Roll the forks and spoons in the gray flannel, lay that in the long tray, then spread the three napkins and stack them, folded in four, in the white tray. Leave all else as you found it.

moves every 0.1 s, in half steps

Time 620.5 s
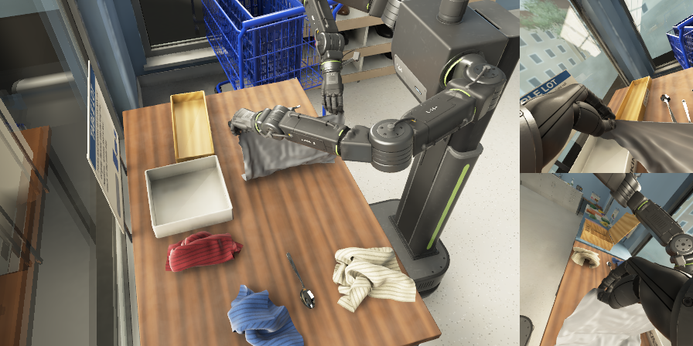C546 R556708512517596479485481403000t512534604i518545605m503545605r490540603l477542592e544648616 L483708493479592533576537446001t512468604i518457606m504452605r490460602l476459592e570661426

R519562443505498504500 L518560445492498499500e520524477
R519564441505500504500 L519562443491498501500
R519564441506500506500 L519564443491498501500
R519564441504500506500 L519564443491498501500
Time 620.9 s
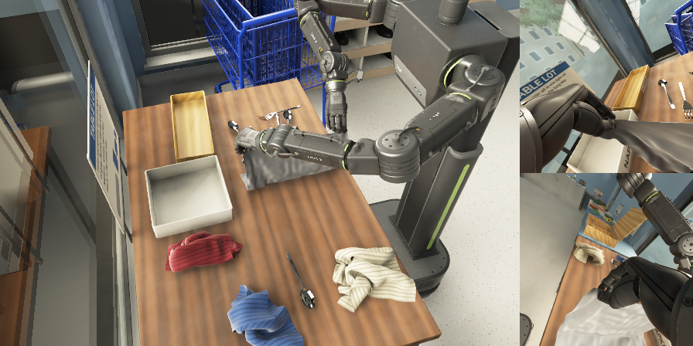C546 R559719502515597482486484402000t512534604i518545605m503545605r490540603l477542592e536658603 L485718483478593529576534445001t512468604i518457606m504452605r490460602l476459592e574665422

R519564441504498506500e476556420 L519564443491496501500
R519564441505498504500e482556420 L519562443491496501500
R519564441505498504500e486552420 L519562443489496501500
R519564443505498504500 L519564443489498501500
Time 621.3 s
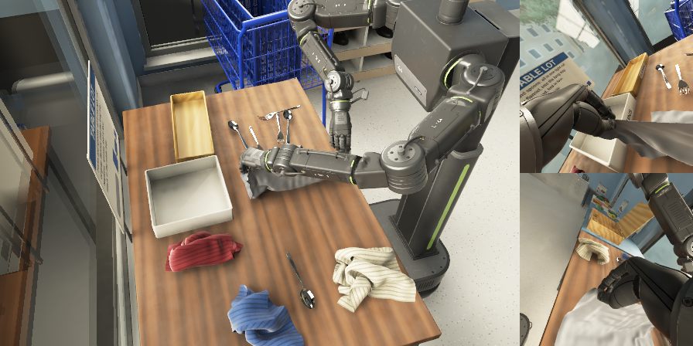C546 R561730492513598485487487402000t512534604i518545605m503545605r490540603l477542592e532668590 L488729473477595523577532445001t512468604i518457606m504452605r490460602l476459592e578671418

R519564443506500506500 L518564445489498501500
R519564443506500506500 L518562445491498501500
R519564443506500506500 L518562445491496501500
R517564442504498506500 L518562445491496501500
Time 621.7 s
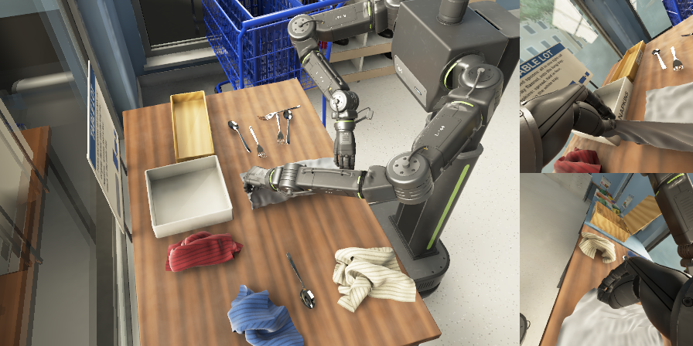C546 R564740482510599489488490401000t512534604i518545605m503545605r490540603l477542592e532677577 L490740463476595518577530444001t512468604i518457606m504452605r490460602l476459592e582678416

R517564442504498506500 L518562445491496501500
R516564444505498504500 L516562444491498501500
R518564445507498504500 L518562445491498501500
R517562447e523534430 L517560447491498501500
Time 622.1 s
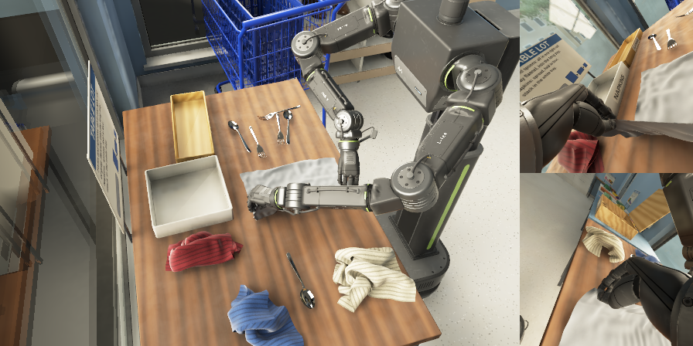C546 R567751472509599492490493401000t512534604i518545605m503545605r490540603l477542592e535685565 L493751453476596513578527444001t512468604i518457606m504452605r490460602l476459592e586685416

R517558449504498506500 L517558449491496501500
R515552454504500506500 L515552454491498501500
R513546460504500506500 L513546460492498499500
R511540466504500506500 L511540466492498499500
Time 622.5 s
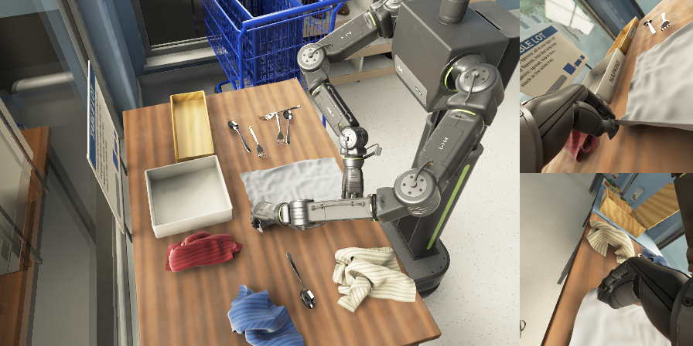C546 R569760464506600495490496401000t512534604i518545605m503545605r490540603l477542592e539690555 L495760445475597508579525444001t512469604i518457606m504452605r490460602l476459592e589691417

R510536470504500506500 L509534472492498498500
R511532474 L508528475492498498500
R509528478503500503500e522522471 L507524477492498498500
R508520484e520524483 L506518483
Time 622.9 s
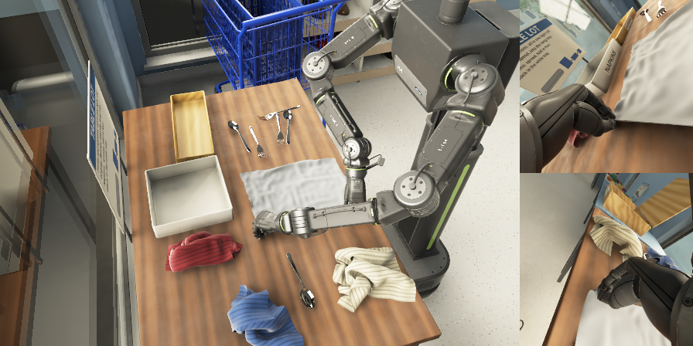C546 R570766459504600498491498400000t512534604i518545605m503545605r490540603l477542592e543693549 L496765440477597504580522443001t512469604i518457606m504452605r490460602l476459592e590694418

R506512489501500503500e518522491 L506512489
R504506495e511516497 L504506495498500499500
hold
hold
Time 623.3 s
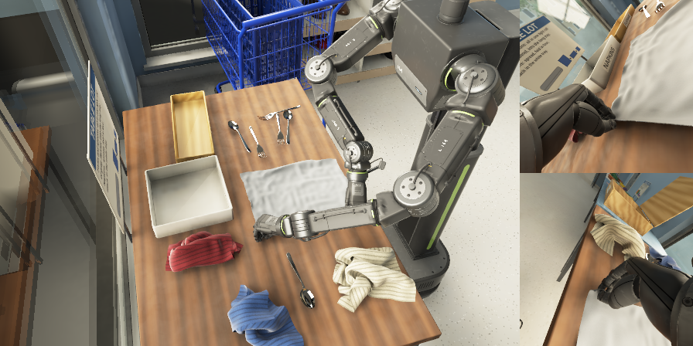C546 R571767458503600498491498400000t512534604i518545605m503545605r490540603l477542592e545696548 L497766439477597503580521443001t512469604i518457606m504452605r490460602l476459592e590695419

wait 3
R501498504 L501496504
R500498506 L500496506
hold
hold
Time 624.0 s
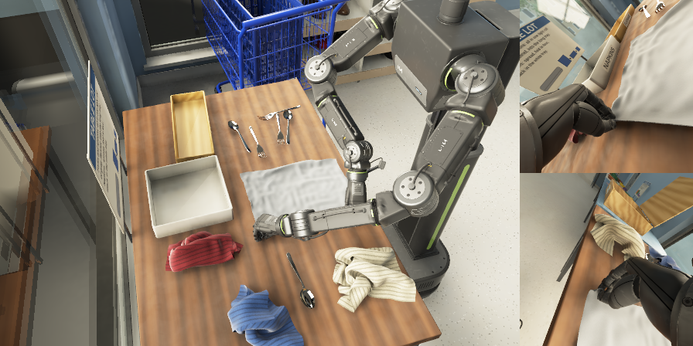C546 R570767458503600498491498400000t512534604i518545605m503545605r490540603l477542592e545696548 L496766439477597503580521443001t512469604i518457606m504452605r490460602l476459592e590695419

hold
R501500503
hold
Rt500500501
Rt500494501i500505501m500505501r499507501l498506501 Lt500504500i500494501m499495501r499493501l498494501
Rt500485501i500515501m500515501r499518502l498518501 Lt500513500i500483501m499486501r499482502l498484502
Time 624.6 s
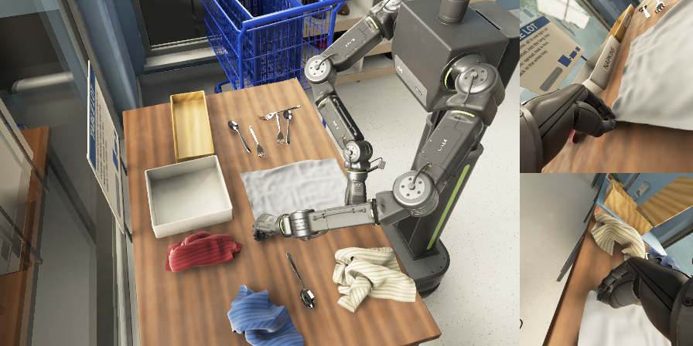C546 R570767459503600498491498400004t512531605i518548606m503548606r489544603l476545593e545697548 L496766439477597503580521443005t512470604i518455606m503450605r489457603l475456593e590695419

Rt500479500i500520500m500519500r499525500l500524500 Lt500519500i500477500m500482500r499473501l501474500
Ri500517499m501513499r500518499 Lt500516500r500481499l502479499
Rt500490499m500510499r501508498l501510499 Lt500510500i500489499m500492500r501491498
Rr501505499l501506499 Lr501495499l501495499
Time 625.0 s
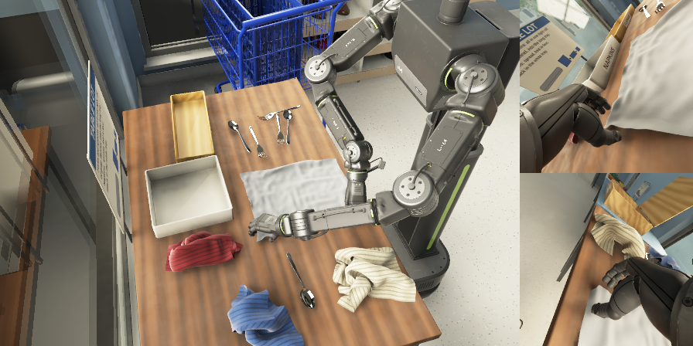C546 R570767459503600498491498400041t512512604i518567605m503566605r489564602l476567592e545697548 L496766439477597503580521443042t512488605i518433606m503433605r489435602l476432592e590695419

Lm500498500
Rm500501500
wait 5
R501498503 L501496503
R501494503 L501492503
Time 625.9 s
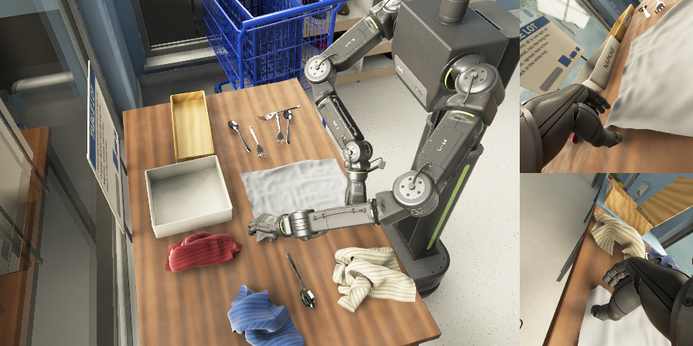C546 R570767459503600498491498400044t512511604i518568605m503568605r490568602l477570592e545697548 L496766439477597503580521443044t512489605i518432606m503432605r490432602l477431592e590695419

R501488503 L501486503e495488496
R501478503 L503478503e497478489
R501470503 L501468503
R501464503 L502464501
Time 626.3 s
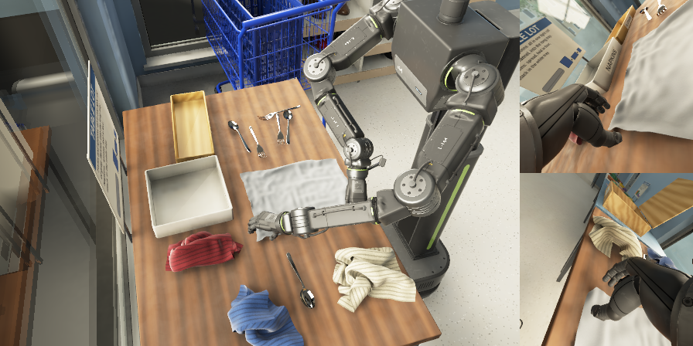C546 R570764459503600498491498400044t512511604i518568605m503568605r490568602l477570592e544695548 L496763439477597503580521443044t512489605i518432606m503432605r490432602l477431592e589692417

R501462503 L501460503
R502462501 L503460503
R501464503 L503460503
R502468501 L503466503
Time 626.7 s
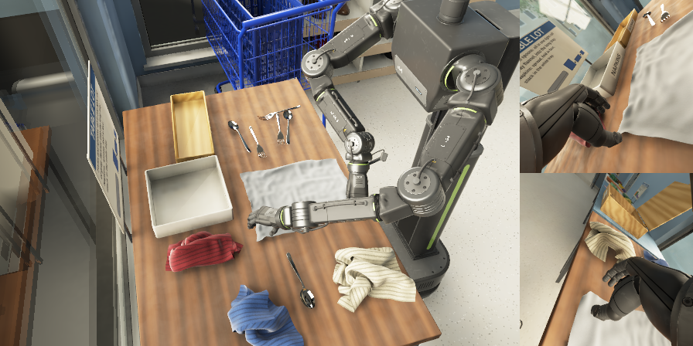C546 R570758459503600498491498400044t512511604i518568605m503568605r490568602l477570592e542692549 L496757440477597503580521443044t512489605i518432606m503432605r490432602l477431592e590687414

R501474503 L501474503
L501484503
hold
R501496503
hold
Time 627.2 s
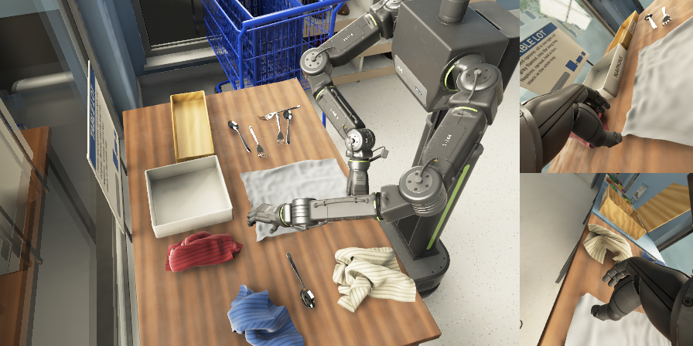C546 R570755459503600498491498400044t512511604i518568605m503568605r490568602l477570592e541691549 L496754439477597503580521443044t512489605i518432606m503432605r490432602l477431592e590685413

hold
hold
R495496509500504500500 L504494499501498498500
R486492516502508501500 L508492496501494496500
R469486530502516501500 L509484490502490494500
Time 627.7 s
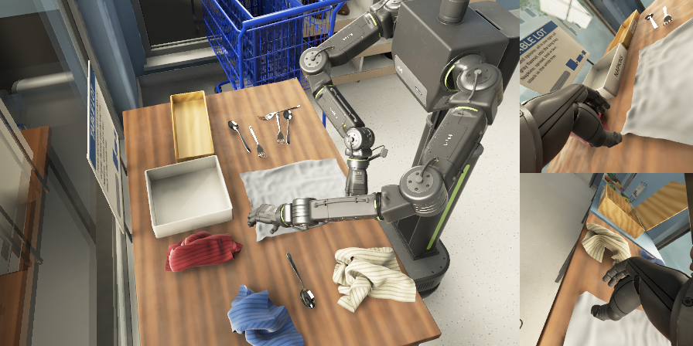C546 R569754460503600498488499401044t512511604i518568605m503568605r490568602l477570592e541690550 L497754439478598503581520445044t512489605i518432606m503432605r490432602l477431592e590684412

R454478544501522503500e480486542 L513480485501484490500
R440472556501530503500 L518474478502480486500
R428468565503534503500 L519470475503476484500
R421468573503538503500 L522470471503474484500
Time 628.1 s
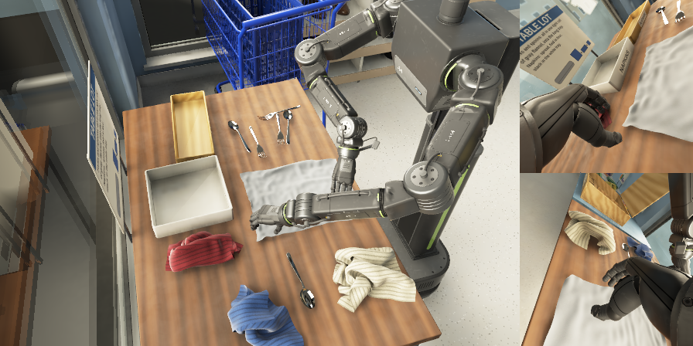C546 R559750469502600499471500404044t512511604i518568605m503568605r490568602l477570592e537688559 L499750435485599503588515455044t512489605i518432606m503432605r490432602l477431592e591678409

R417472578503536503500 L525474470502472486500e503448484
R416480584501534503500 L525482468502472488500e504456487
R414488590501532503500 L526488466501474490500e511464487
R410496595502530501500 L526496466502476492500e514478488
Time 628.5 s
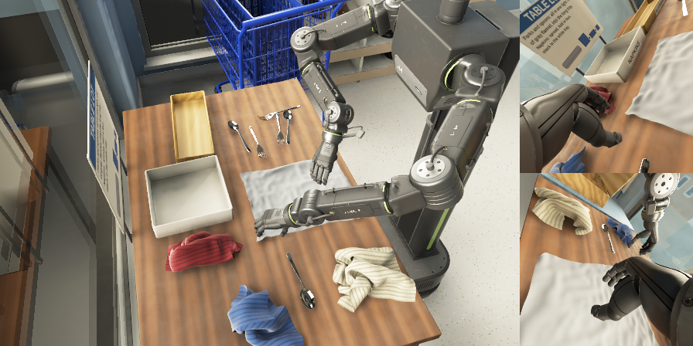C546 R544747483500600499453500412044t512511604i518568605m503568605r490568602l477570592e535686573 L503747429491600502595509469044t512489605i518432606m503432605r490432602l477430592e592670406

R409502598502528501500 L526500464502476494500
R408506600502526501500e504476592 L526502464499476496500
R407508602502526501500e508476591 L528504465499476496500
R407508602500526500500e512476586 L528504465499476497500
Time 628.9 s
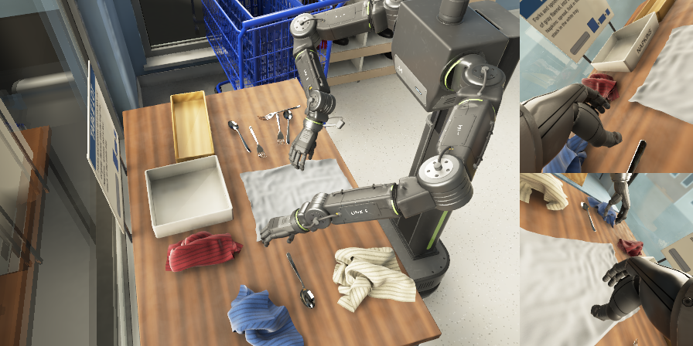C546 R531748497500600500442500419044t512511604i518568605m503568605r490568602l477570592e536682589 L507748423494600502598507481044t512489605i518432606m503432605r490432602l477430592e595668404

R407506602500526500500e516478581 L528504465499476497500
R409506603500524500500e518478573 L528506465499476497500
R410506601501524503500e519478565 L528506465499476497500
R407508602501526503500 L528506465501476496500
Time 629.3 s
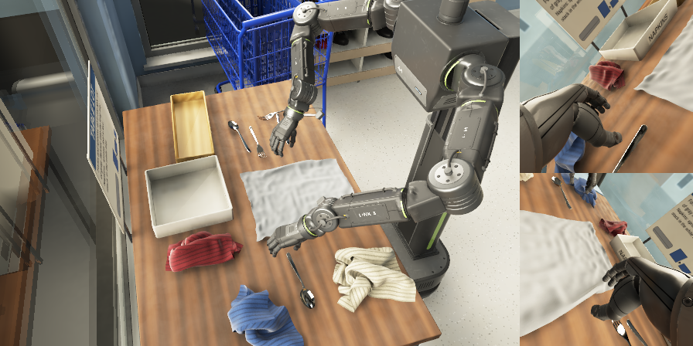C546 R513749516500600500429500429044t512511604i518568605m503568605r490568602l477570592e539678602 L512749416495600500600505497044t512489605i518432606m503432605r490432602l477430592e600669402

R407508602500526500500 L526504464501476498500
R407508602500526500500 L527506463499476496500
R408506600500526500500 L526506464499476497500
R408506600501526503500 L527506463499476497500
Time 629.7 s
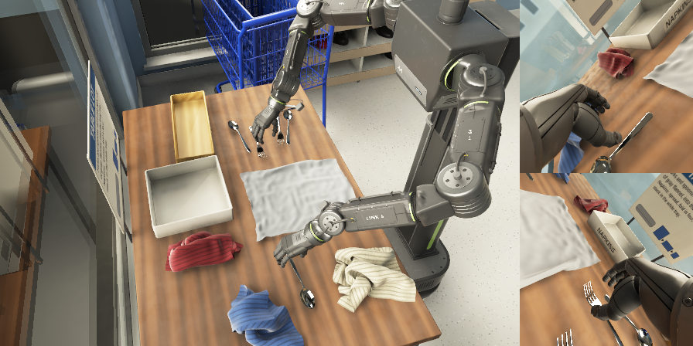C546 R498750533501600500420500441044t512511604i518568605m503568605r490568602l477570592e542676610 L516750410497600500599503511044t512489605i518432606m503432605r490432602l477430592e604670400

R408506600501526503500e510484522 L527506463501476498500
R409506603500526500500 L527504463501476498500
R411506599500524500500 L526506464499476496500
R417506593500524500500 L526504466499478496500
